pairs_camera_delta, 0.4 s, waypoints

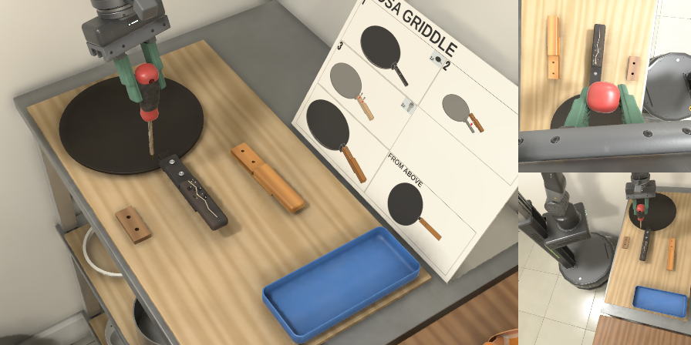R -165 -126 1150, 21 81 54, -73 50 -47, 33. Camera 996, 0 -68 -73

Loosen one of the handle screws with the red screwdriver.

position x=-1 y=-5 z=+7 rotation rx=-4.2 ry=+9.5 rz=+5.7 grip=-10
